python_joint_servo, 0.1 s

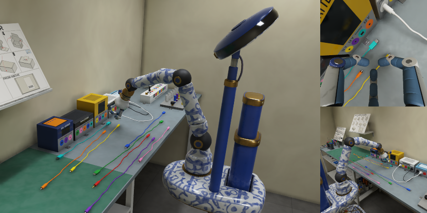R joints 2 18 -11 96 3 37 156, 616 -114 880, 46 -13 -88, -87 -22 -43, 23, tips 0 -19 132, 17 10 132, -17 10 132. Torso joints 330. Base. Camera -179 1466 1573, 29 -90 -33, -94 -33 8
arm.servo_j([0.026, 0.315, -0.196, 1.682, 0.046, 0.650, 2.721])
arm.gripper.move(0.023)
arm.move_thumb(0.000, -0.019, 0.132)
arm.move_index(0.017, 0.010, 0.132)
arm.move_middle(-0.017, 0.010, 0.132)
torso.move(0.330)
base.move(0.000, 0.000, 0.000)

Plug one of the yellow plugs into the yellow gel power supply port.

arm.servo_j([-0.032, 0.362, -0.227, 1.629, -0.068, 0.735, 2.742])
arm.move_thumb(0.000, -0.020, 0.132)
arm.move_middle(-0.016, 0.009, 0.132)
